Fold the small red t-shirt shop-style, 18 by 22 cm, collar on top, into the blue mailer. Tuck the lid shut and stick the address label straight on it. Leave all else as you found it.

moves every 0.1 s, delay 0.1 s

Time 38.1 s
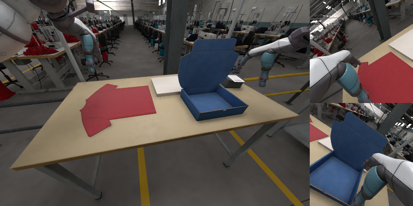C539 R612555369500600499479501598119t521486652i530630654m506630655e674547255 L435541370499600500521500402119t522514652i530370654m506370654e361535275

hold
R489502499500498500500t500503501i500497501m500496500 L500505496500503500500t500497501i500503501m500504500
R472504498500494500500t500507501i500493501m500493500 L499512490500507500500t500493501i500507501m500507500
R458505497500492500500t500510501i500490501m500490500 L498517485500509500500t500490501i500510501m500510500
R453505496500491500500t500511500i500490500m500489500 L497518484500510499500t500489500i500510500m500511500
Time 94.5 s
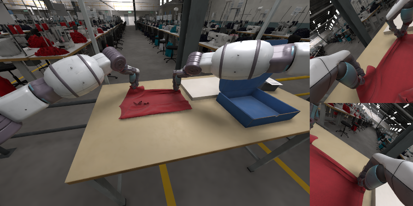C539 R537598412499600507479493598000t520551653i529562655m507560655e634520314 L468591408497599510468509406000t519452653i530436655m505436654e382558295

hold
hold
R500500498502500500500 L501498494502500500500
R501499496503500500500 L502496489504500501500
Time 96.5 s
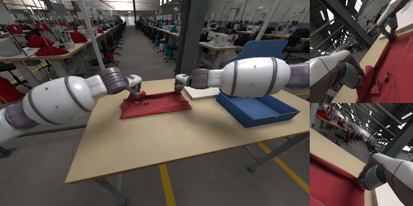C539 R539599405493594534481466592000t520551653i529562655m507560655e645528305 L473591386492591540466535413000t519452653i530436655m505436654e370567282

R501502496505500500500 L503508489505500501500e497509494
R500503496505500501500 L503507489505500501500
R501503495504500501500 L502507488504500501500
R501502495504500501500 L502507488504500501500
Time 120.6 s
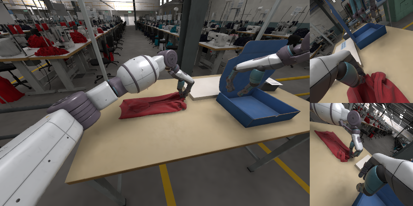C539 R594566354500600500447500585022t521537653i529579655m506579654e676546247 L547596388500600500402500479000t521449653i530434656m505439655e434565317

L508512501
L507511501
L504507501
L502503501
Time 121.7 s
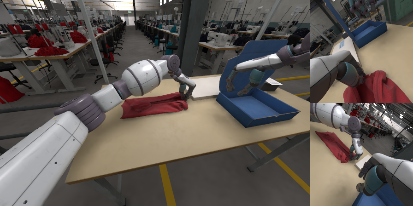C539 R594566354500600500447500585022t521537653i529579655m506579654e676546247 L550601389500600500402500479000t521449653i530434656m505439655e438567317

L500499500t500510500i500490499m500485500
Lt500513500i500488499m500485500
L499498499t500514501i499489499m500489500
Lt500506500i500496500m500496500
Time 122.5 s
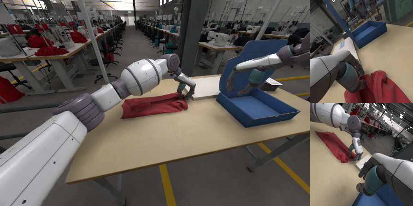C539 R594566354500600500447500585022t521537653i529579655m506579654e676546247 L550600389500600501402500479020t521462653i530422654m506422655e437567317

L499488501
L498488501
L498489501
L498488501
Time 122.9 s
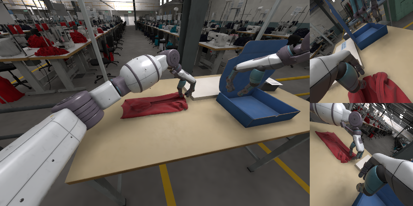C539 R594566354500600500447500585022t521537653i529579655m506579654e676546247 L549595389500600501402500479019t521462653i530423654m506423654e437564317

L498488502e499490502
L495488505
L491489509
L488490511
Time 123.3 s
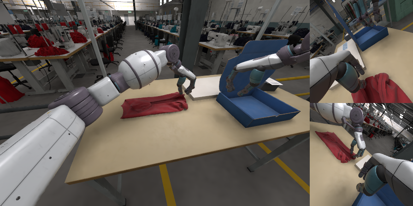C539 R594566354500600500447500585022t521537653i529579655m506579654e676546247 L548590390500600501402500479019t521462653i530423654m506423654e437561318

L487490511
L487490511
L488489512
L488489512
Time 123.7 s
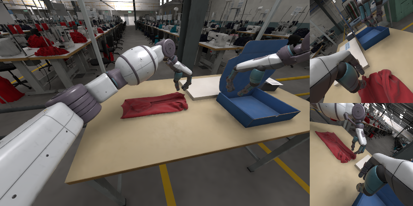C539 R594566354500600500447500585022t521537653i529579655m506579654e676546247 L543586395500600500402501479019t521462653i530423654m506423654e436558318

L489490510
L493494506
hold
L500500501
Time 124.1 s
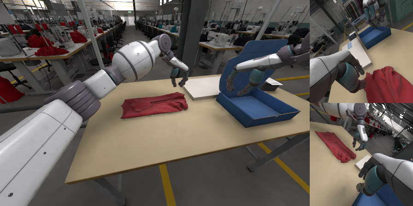C539 R594566354500600500447500585022t521537653i529579655m506579654e676546247 L539582399500600500402501479019t521462653i530423654m506423654e436556319

hold
R498501501500501500500t500499500i500501500m500501500 L500501500
R487505505500506500500t500495500i500505500m500505500 L500503500
R476509509500511500500t500492500i500508500m500508500 L499506502
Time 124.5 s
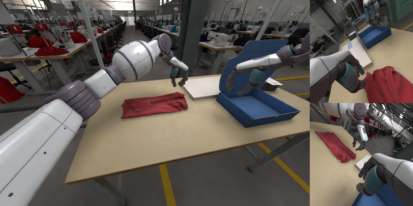C539 R594566354500600500447500585022t521537653i529579655m506579654e676545247 L539582399500600500402500479019t521462653i530423654m506423654e436555319

R469512511500513500500t500491500i500509500m500509500 L499507503
R468512512500514500500 L499508503
R468512511501514500500 L500508502
R469512511501514500500 L500507501
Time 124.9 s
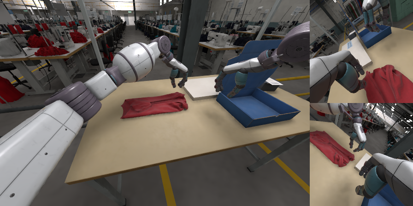C539 R583570358500600499463501593040t521528653i529588655m506589654e674539256 L538584400500600500402500479019t521462653i530423654m506423654e437557318

R468512511500514500500 L500507502
R468511511500514500500 L499507502500500501500
R468511511501514500500 L499508502
R469512511501514500500e480479538 L499507502e500500500
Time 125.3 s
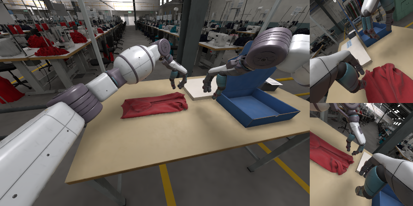C539 R570575363500600499483501599042t521527653i529589655m506589654e668528269 L538587400500600500402500479019t521462653i530423654m506423654e437558318

R469512511500514500500 L500507502
R470512511500513500500 L500507502
R477510508501508500500 L500509502
R486509504 L500509501
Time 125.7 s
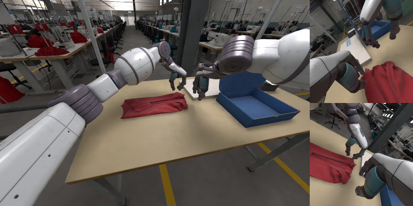C539 R557580367500600500503500600042t521527653i529589655m506589654e659519285 L538591401499600500402499479019t521462653i530423654m506423654e437559318

R491509502 L500509500
R492508502 L501509500500500500500
R491508502 L500510501
R491508503 L500510501
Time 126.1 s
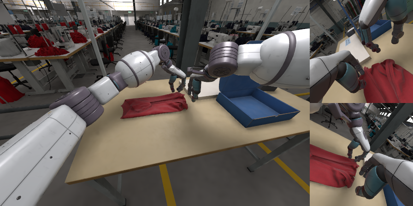C539 R552584369500600500505500600042t521527653i529589655m506589654e654517291 L538594402499600500402499479019t521462653i530423654m506423654e437561318

R491509502 L500510500
R491508502 L500509500
R491508502 L500509500
R491507503 L500508500
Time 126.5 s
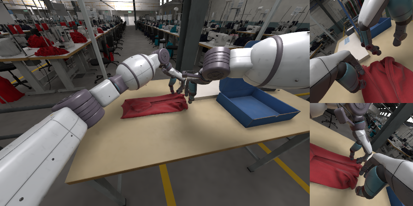C539 R548588369500600500505500600042t521527653i529589655m506589654e652516294 L538599402499600500402499479019t521462653i530423654m506423654e438564317

R494505502 L500506500
Lt500498500i500501500
Lt501495499i500503499m500501500
Lt501493499i500504499m500502500
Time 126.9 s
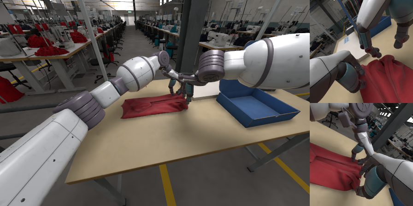C539 R546590370500600500505500600042t521527653i529589655m506589654e650515297 L538601402500600500402500479018t521461653i530423654m506423654e438565317

Lt500495499
Lt500498500
Lt500501500m500501500
L500501500
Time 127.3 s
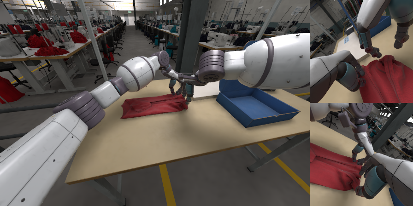C539 R546589370500600500505500600042t521527653i529589655m506589654e650516297 L538601402500600500402500479010t522456652i530427653m506425654e438565317

L500502500t500502501i500499501
L500503500t499502501
L500504500
L500505500
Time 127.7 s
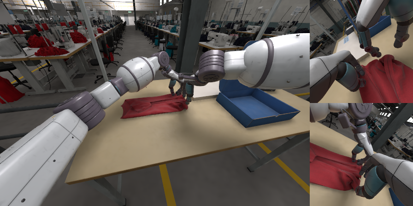C539 R546589370500600500505500600042t521527653i529589655m506589654e650516297 L538602402500600500402500479012t522458653i530426654m506425654e438565317

L500505500
L500504500
L500503500
L499503500
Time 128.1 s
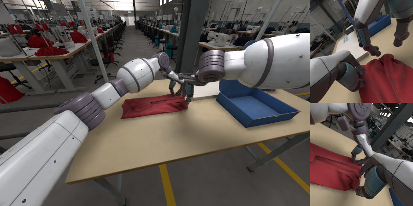C539 R546589370500600500505500600042t521527653i529589655m506589654e650516297 L538603402500600500402500479012t521458653i530426654m506425654e438566317

R500501500
L500503501t500501500
L500504501
hold
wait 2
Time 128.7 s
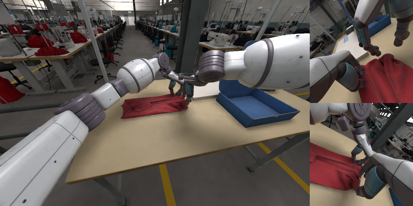C539 R546590370500600500505500600042t521527653i529589655m506589654e650516297 L538603402500600500402500479013t521459653i530427654m506425654e438566317

R500505501
R499510502 L499504500
R499512502
R499512502
R499512502
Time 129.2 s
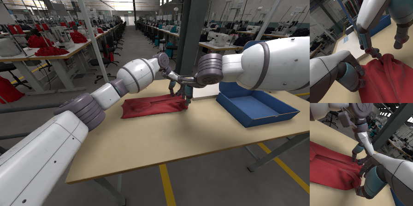C539 R545593370500600500505500600042t521527653i529589655m506589654e649516298 L538603402500600500402500479013t521459653i530426654m506425654e438567317

R499512502
R499512502e499506503
R499512502499500500500e500507503
R500512502
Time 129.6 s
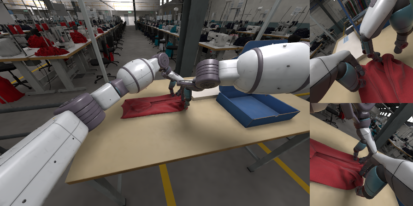C539 R545597371500600500505500600042t521527653i529589655m506589654e648518299 L538603402500600500402500479013t521459653i530426654m506425654e438567317

R499511502
R499508501
hold
hold
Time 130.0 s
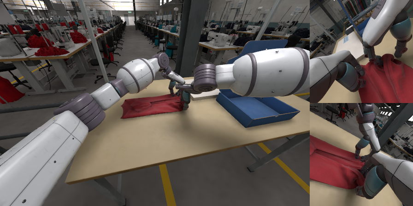C539 R545602371500600499505501600042t521527653i529589655m506589654e648519301 L538603402500600500402500479013t521459653i530426654m506425654e438567317

R501500500
Rt500502500i500498500m500498500
Rt500506500i500495500m500495500
Ri500495500
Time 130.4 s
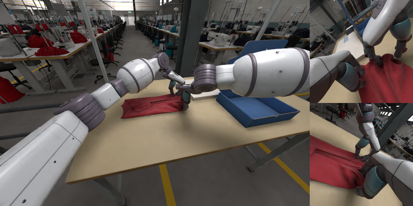C539 R545602371500600499505501600040t521528653i529588655m506588654e648520300 L538603402500600500402500479013t521459653i530426654m506425654e438567317

Ri500495500m500495500
Rt500504500i500495500m500495500
Ri500495500m500495500
Rt500504500i500495500m500495500
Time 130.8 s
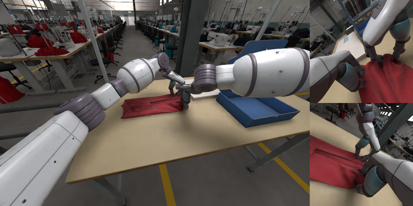C539 R545602371500600499505501600027t521534653i529582655m506582655e648520300 L538603402500600500402500479013t521459653i530426654m506425654e438567317

Rt500504500i500494500m500495500
Rt500504500i500494500m500495500
Rt500504500i500494500m500495500
Rt500504500i500494500m500495500
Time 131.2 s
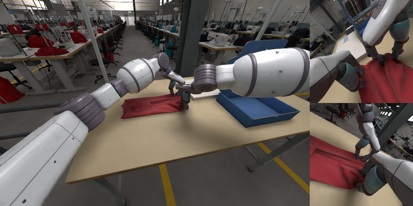C539 R545602371500600499505501600016t521538653i529575655m506576655e648520300 L538603402500600500402500479013t521459653i530426654m506425654e438567317

Rt500504500i500494500m500495500
Rt500505500i500494500m500495500
Rt500505500i500493500m500495500
Rt500505500i500493500m500495500
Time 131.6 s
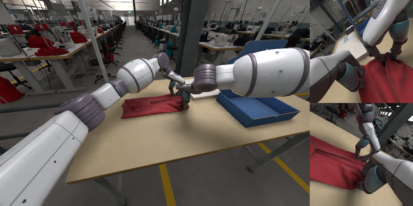C539 R545602371500600499505501600005t522543653i529568655m506569655e648520300 L538603402500600500402500479013t521459653i530426654m506425654e438567317

Rt500505500i500493499m500494500
Rt500505500m500494500
Rt500507500m500495500
Rt501509497i500492497m500498498
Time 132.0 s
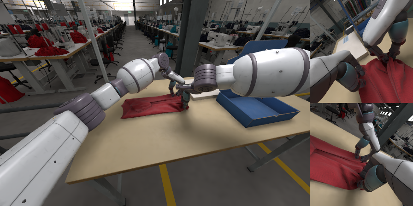C539 R545602371500600499505501600000t521546654i530565655m506563655e648520300 L538603402500600500402500479013t521459653i530426654m506425654e438567317

Rt502521492i499484494m500494496
Rt504532486i499477490m501490494
Rt504534485i498476489m501490495
Rt505534486
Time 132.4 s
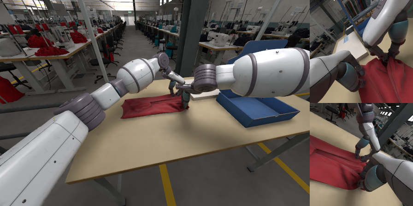C539 R545602371500600499505501600000t520547654i528564655m506561654e648520300 L538603402500600500402500479013t521459653i530426654m506425654e438567317

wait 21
R500501501
hold
hold
hold
hold
hold
R500500501
R501497500500498500500
R502494498501495500500
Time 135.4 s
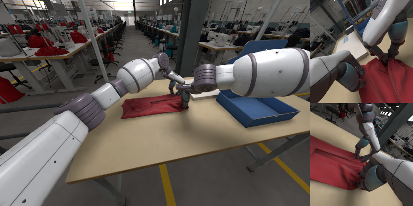C539 R545602372500600499505501600000t520548654i532563655m505561654e648520301 L538603402500600500402500479013t521459653i530426654m506425654e438567317

R502492497501494500500
R502491497500494500500
R502491497500495500500
R503493497500495500500
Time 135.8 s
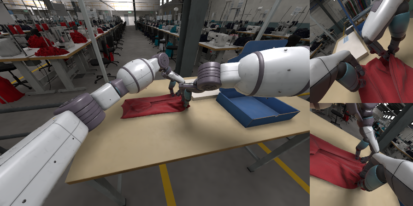C539 R546598371500600500498500600000t520548654i532563655m505561654e650519297 L538603402500600500402500479013t521459653i530426654m506425654e438567317

R504494498500494500500
R506495499500494500500
R506495500500494500500
R506496499500493500500
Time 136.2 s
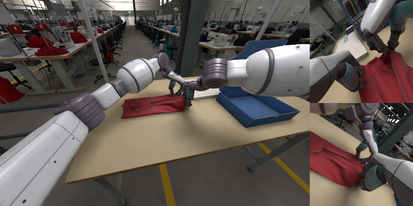C539 R547596369500600501490499599000t520548654i532563655m505561654e654520293 L538603402500600500402500479013t521459653i530426654m506425654e438567317

R506496499499493500500
R506496500500494501500i497478490
R504497500
R502500500500499500500
